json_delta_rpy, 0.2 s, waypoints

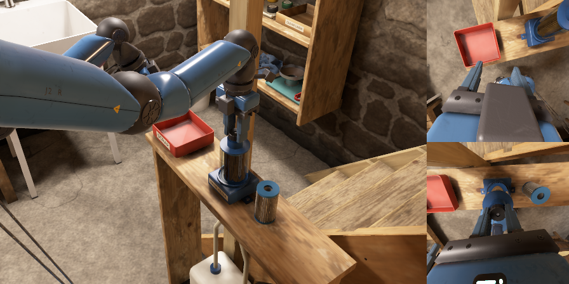R 611 89 186, 0 0 -100, 31 -95 0, 32. L 484 285 189, 41 -10 -91, -24 -97 0, 66. Base. Camera 238 -594 781, 32 71 -63, 91 -42 0

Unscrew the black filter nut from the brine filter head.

{"right": {"position": {"x": -0.7, "y": 0.3, "z": 3.6}, "rotation": {"roll": 0.0, "pitch": 0.0, "yaw": -0.1}, "grip": 0.46}, "left": {"position": {"x": -1.0, "y": 0.0, "z": 0.4}, "rotation": {"roll": 0.0, "pitch": -0.1, "yaw": 0.0}}, "base": {"forward": 0.0, "left": -0.1, "turn_left": 0.0}}
